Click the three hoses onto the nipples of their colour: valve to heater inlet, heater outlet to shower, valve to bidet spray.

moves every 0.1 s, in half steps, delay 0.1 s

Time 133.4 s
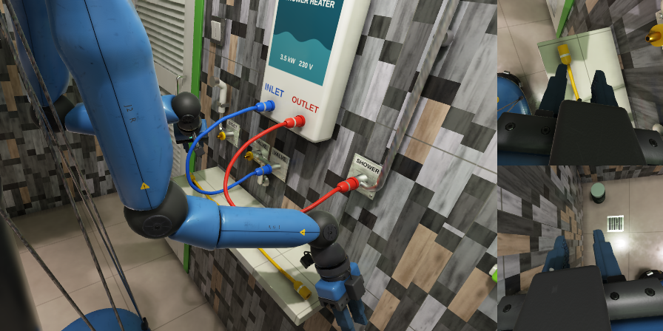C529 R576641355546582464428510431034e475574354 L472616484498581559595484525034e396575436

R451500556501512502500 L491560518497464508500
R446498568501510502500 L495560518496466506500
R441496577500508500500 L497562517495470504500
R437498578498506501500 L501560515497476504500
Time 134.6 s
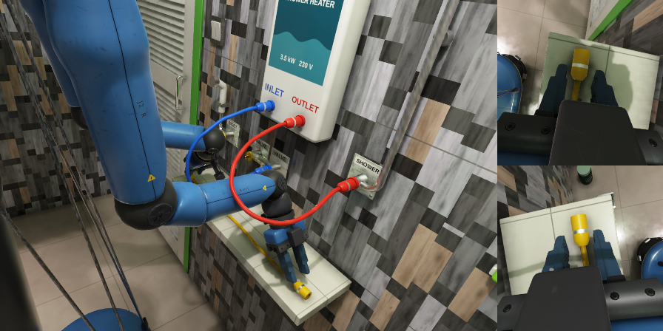C529 R552641385540582459421508440034e471574358 L472641491471581550579491560034e414573441

R507504492 L494504512
R513508485 L489508519497500499500
R516518483 L487518519
R516526486 L491526518500500500500
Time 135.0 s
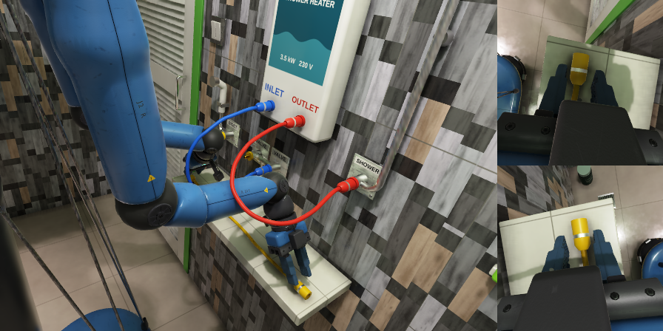C529 R554642383540582459421508440034e471574358 L470642493471582549579492560034e413573442

R511524490 L495526513
R506520493 L497520508
R503514496 L497514504
R501508497 L499508503
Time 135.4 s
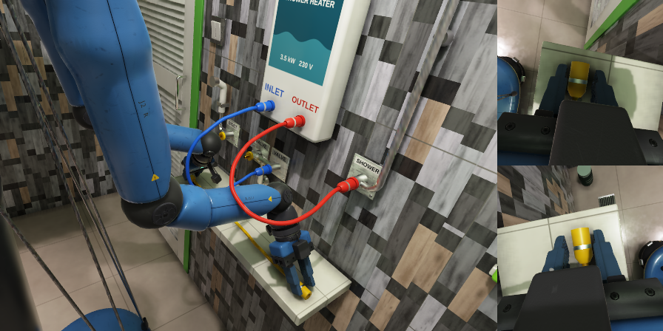C529 R557647381540582459421508439034e473573359 L469647496471582549579492560034e415573442

R500504500
hold
hold
R500498500502500499466 L499500498500500500466
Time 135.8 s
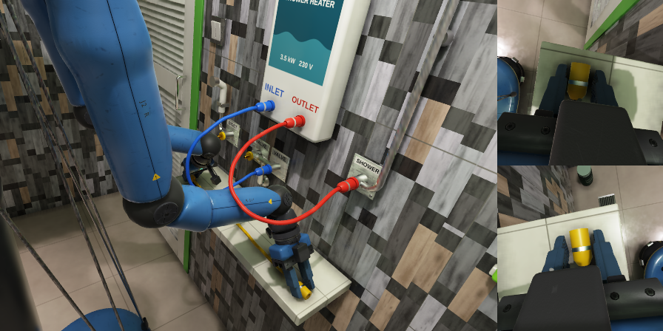C529 R557648381540582459421508440034e473573359 L469648496471582549579492560034e415573443

hold
R500500500500500500500
hold
hold
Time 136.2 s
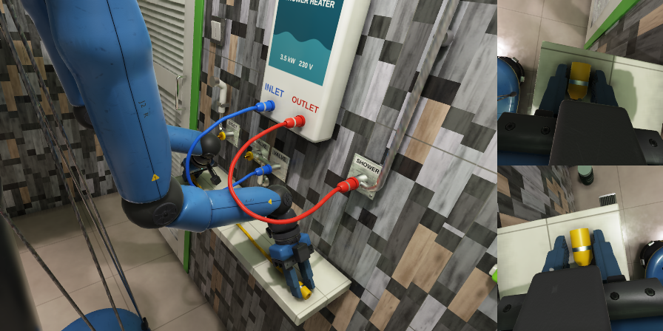C529 R557648381540582459421509440030e473573359 L469648496471582549579492560029e415573442

hold
hold
hold
R488490499500494500500 L496488497500504500500
R475480499500486500500 L492476493502510499500
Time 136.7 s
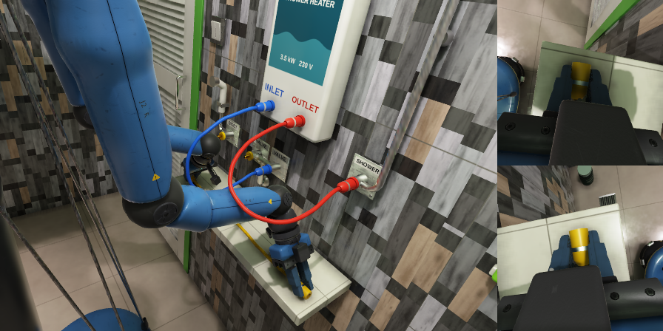C529 R557648381541582459421509439023e472574358 L469648496471582550580492560023e414573442

R458476500502478499500 L483470488503518496500
R445478500501470497500 L479468488502524495500
R438488500503464496500 L477474489503526496500
R439500502504462498500 L480482490503526496500
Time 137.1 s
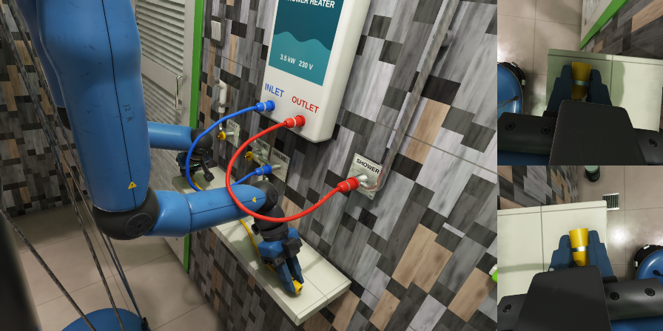C529 R547643381548582469434510425023e458575347 L465642494481582554587489547023e401575438

R438508505504462498500 L483490492502526495500
R440510509504464498500 L484494494502526495500
R440512513504464500500 L482494495503526496500
R438514518504462500500 L482492495501526497500
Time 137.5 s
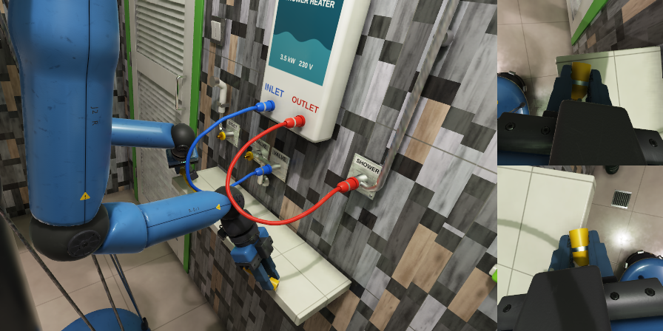C529 R533645383556582486458513410023e447572334 L461639492495581558595485529023e389574434

R437514525503462501500 L485492496501526497500
R438514532503462501500 L486492498501526497500
R438516538501462502500 L488492499501526497500
R438516543501462502500 L491490500499526498500
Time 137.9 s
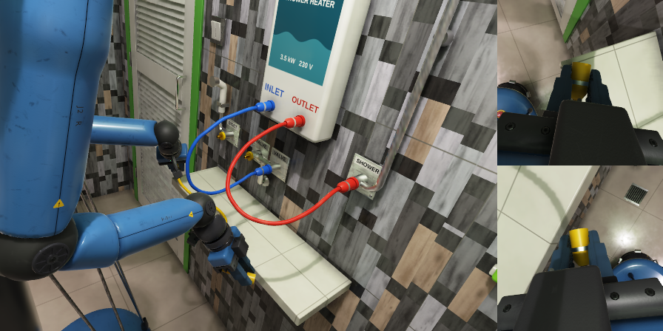C529 R519648388557582504485515402023e445570324 L458638491508581558598483510023e379573429

R440516551501462502500 L492490502499524498500
R439518553499462503500 L493488503499524498500
R440518560497464504500 L495488503500524500500
R440516566497464504500 L495488503500524500500
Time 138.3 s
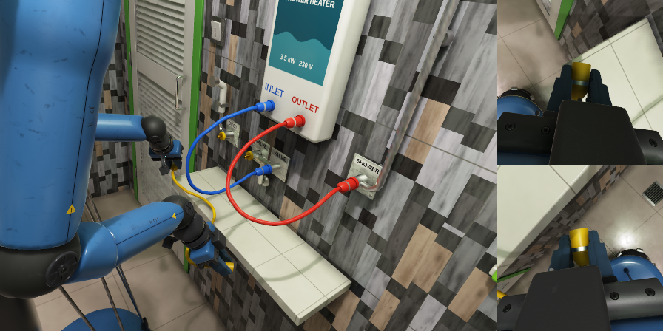C529 R506652400553583519514514402023e452570320 L456635492520581555598482491023e374571425

R441514572496462502500 L497486504502526499500
R443510576495462503500 L499482503499528498500
R448504582493464503500 L503480501499530498500
R454494590493466503500 L507478501500532500500
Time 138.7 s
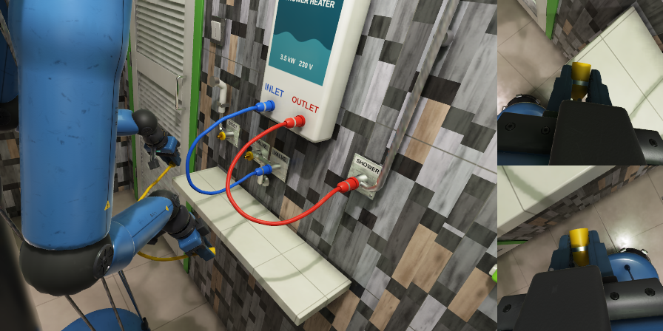C529 R493655416545584530540511409023e459572328 L456632492532581549594481471023e372570419

R464484597492468502500 L513474498500534500500
R476474598489472501500 L518470496499536498500
R490460596488480497500 L524468495499536498500
R505448590487486495500 L533468495498534496500
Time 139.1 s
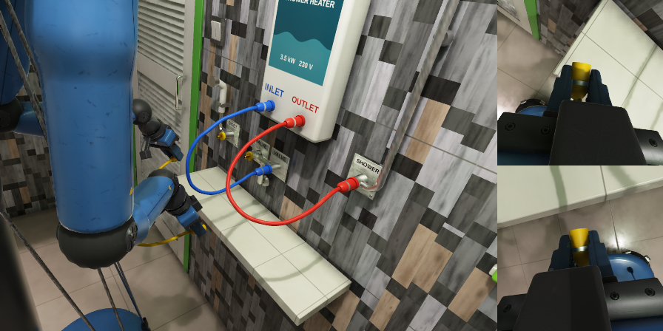C529 R486650437538586533560504420023e460575344 L459626492544581539583480448023e375570416

R520436579484492490500 L540468496496530495500
R530426568483496484500 L543468497496526495500
R538418557483498479500 L547468500495522494500
R545412547483500477500 L549470501492520493500
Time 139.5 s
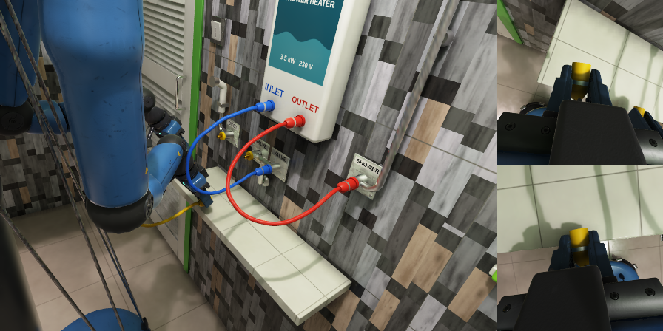C529 R491636453544586525564489424023e461574361 L468619491554580527569476432023e381572420

R547410538482504475500 L549470501490516494500
R548414531483504473500 L549472501492514493500
R539432521485504478500 L540478501493510494500
R526454512490502485500 L525486501496506495500
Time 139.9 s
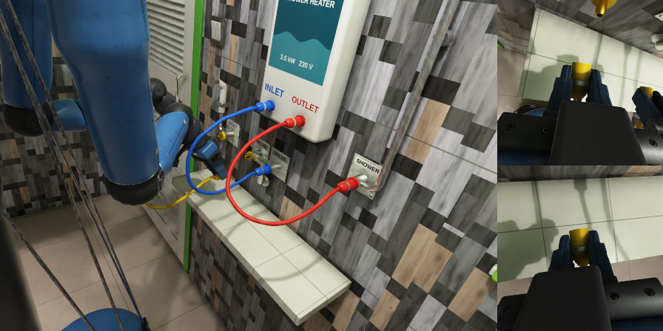C529 R501617461560579513559468426023e462571375 L479613491561578515559468426023e388574427

R513476505 L512492501
R503492501
hold
L499500498
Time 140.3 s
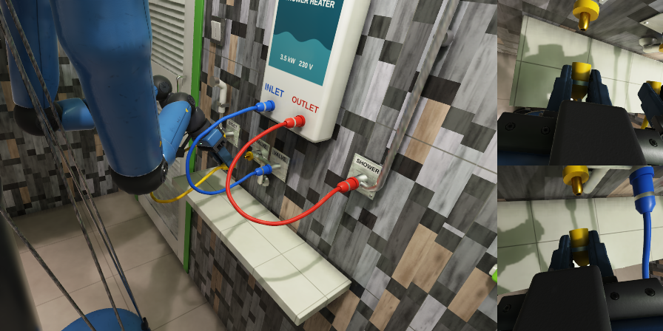C529 R504613462564576511557463427023e462571376 L481611492562577513557466425023e389574428

L500500500498500501500
hold
R504496503 L503498505
R518484509499502498500 L508488521
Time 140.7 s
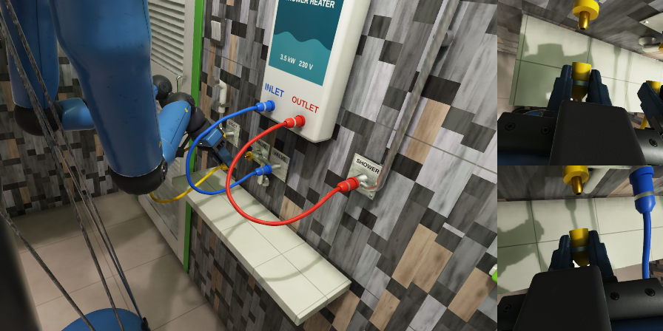C529 R504613463564576511557463427023e462571377 L481611492562578512557466425023e389574428

R529474519 L514480535
R530482521 L520488533
R525494519 L522496523
R520500515 L520500515
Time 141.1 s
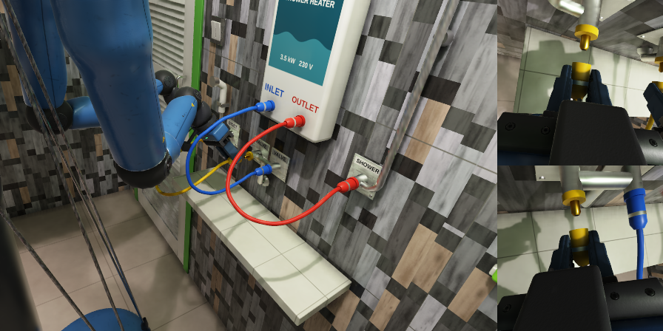C529 R509609466564576510556462426023e464569382 L485609498562578512557466425023e395575434

R518498514 L519498511
R516498510 L517498512
R514498511 L514500511499500498500
R511500508 L511500508
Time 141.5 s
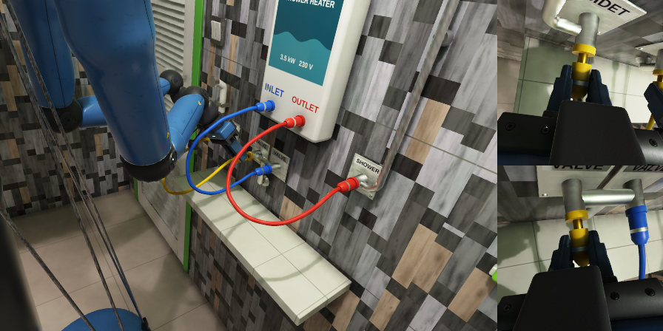C529 R513609469564576510556462426023e465568384 L488609500562578512557466425023e398575437

hold
hold
R518504514 L518504514
R528508522 L528508522504498498500
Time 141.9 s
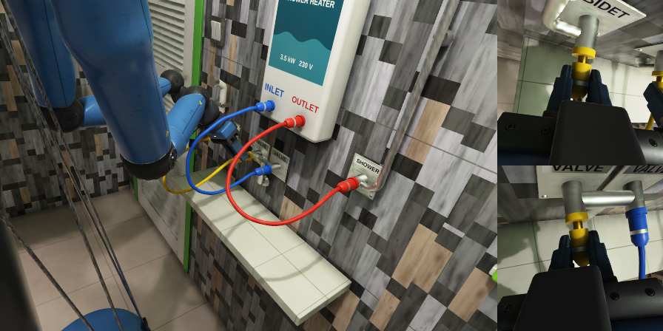C529 R513609469564576509556462426023e466567385 L489609501562577511557465426023e399575438

R533512524504498498500 L532510525
R537514527505496496500 L537514527503498496500
R541518531 L541516531503496496500
R545520534 L545520534503496496500
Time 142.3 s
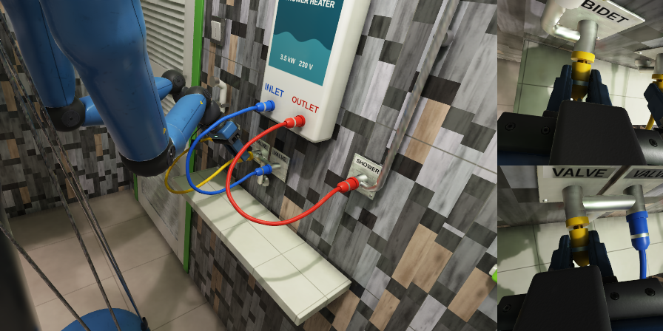C529 R514609470565575510555462426023e466566387 L490609502563577513557465425023e400575440

R545520534 L542520533
hold
hold
R527514520 L528514522502498499500
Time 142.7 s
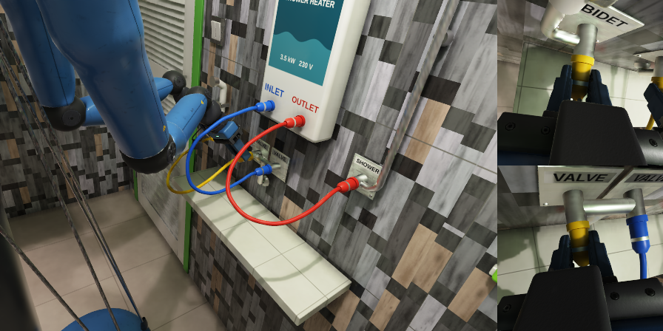C529 R515609470565575510555461426023e467566388 L490609502563577513557465425023e401575440

R514508511501498502500 L515508513500500500500
R504502503 L504502503
R496498495501500502500 L496498497501500502500
R496496495 L496496495
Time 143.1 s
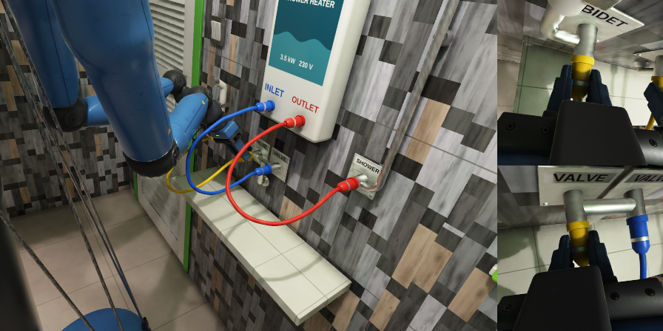C529 R515609470564576510556462426023e466567386 L490609502563577512557465425023e399575438

R496496495 L498496496500500500500
hold
hold
R499498498500500500515 L499498498500500500515
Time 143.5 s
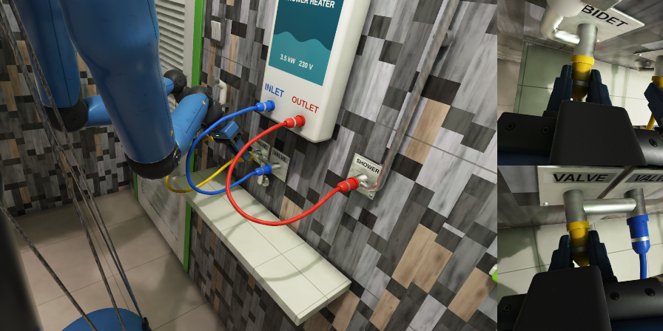C529 R515609470564576510556462426023e466567385 L490609502562577512557466425023e399575438

R500500500 L502500499
hold
L501500502
hold
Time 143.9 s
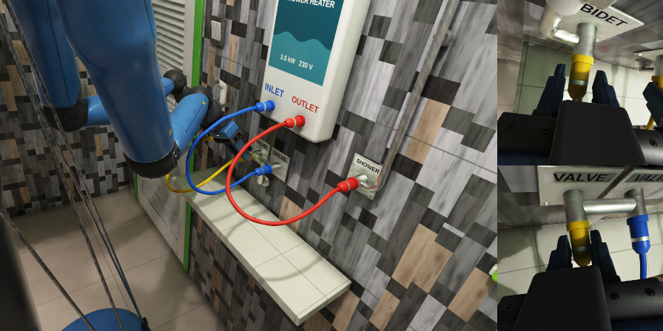C529 R514609470564576510556462426038e466567385 L490609502562577512557466425038e399575438

hold
hold
hold
hold
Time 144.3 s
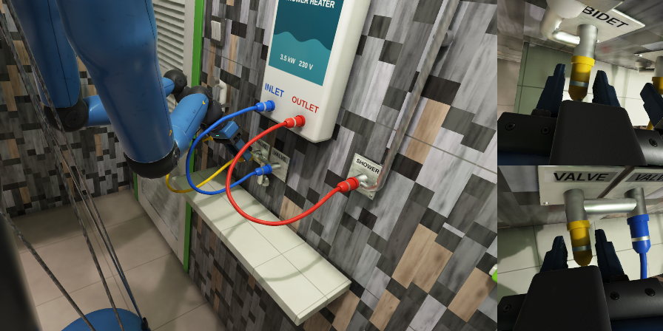C529 R515609471564576510556462426038e466567386 L491609502562578512557466425038e399575438

hold
hold
R496490500 L493488499
R489476501 L481476498
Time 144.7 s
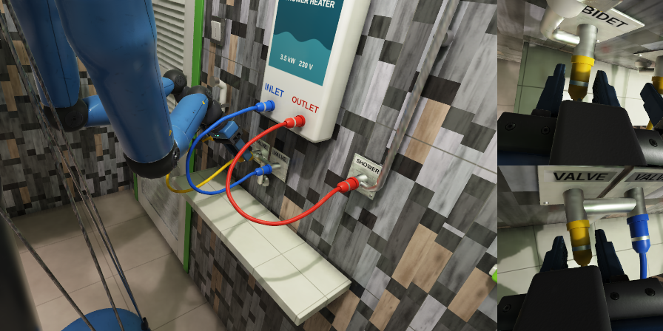C529 R514608470564576510556462426038e466567385 L490608502562577512557466425038e399575438

R477456498501500502500 L467460496500498500500
R468444493 L454446495
R465440486504498503500 L443440492
R465442481 L437442488
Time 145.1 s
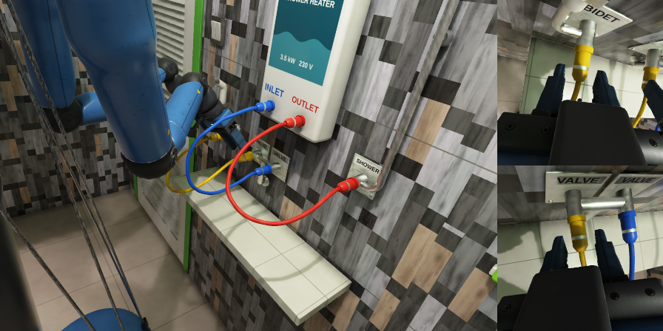C529 R508597469563577512557464426038e464568384 L480597501562577512558466426038e396575435

R467448478502500504500 L435450484
R473458475 L438458485
R479472479501500502500 L452470487500500500500
R486482484 L467482491
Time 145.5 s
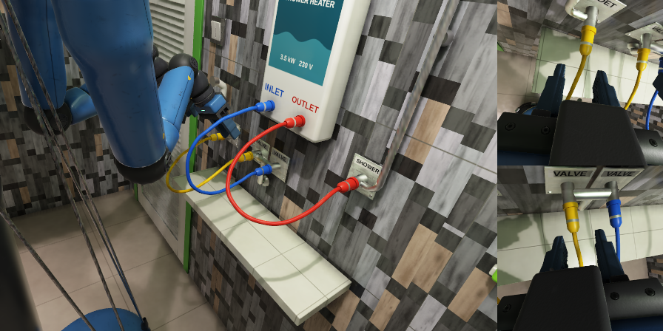C529 R502588464561578513558467426038e462569382 L467588498562577513558466426038e392574428

R494490492 L485492496
L496498500
hold
hold
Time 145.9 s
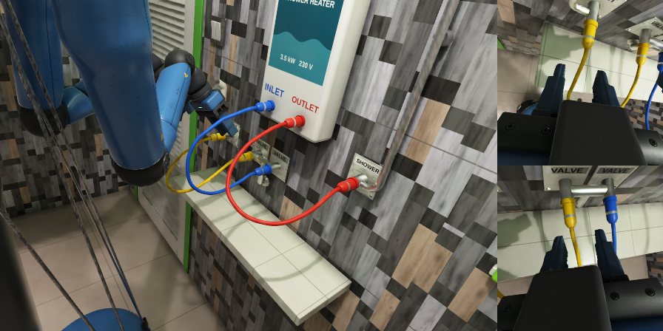C529 R501586463561578513558467426038e462569381 L465587498562577512557466426038e392574428

hold
hold
hold
hold
hold
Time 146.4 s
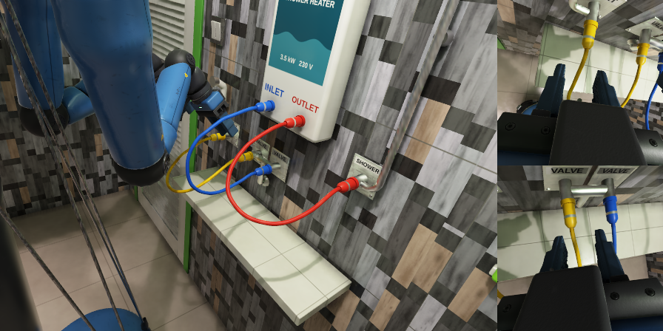C529 R501586463561578513558467426038e462569381 L465587498562577512558466426038e392574428

hold
hold
hold
hold
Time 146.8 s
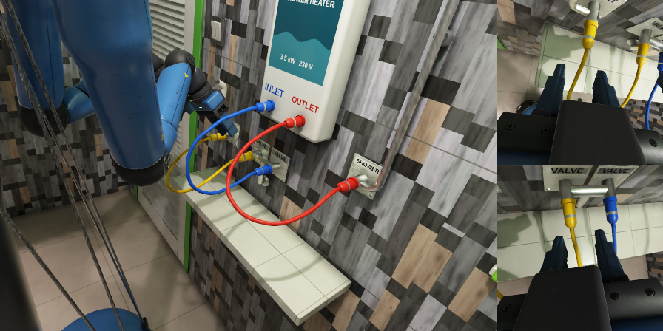C529 R501586463561578513558467426038e462569381 L465587498562577512558466426038e392574428

hold
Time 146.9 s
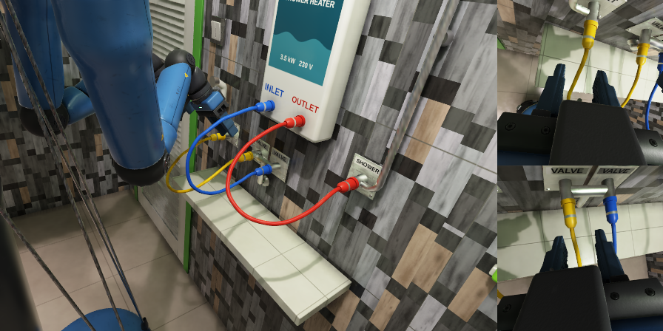C529 R501586463561578513558467426038e462569381 L465587498562577512558466426038e392574428

R500500500
done
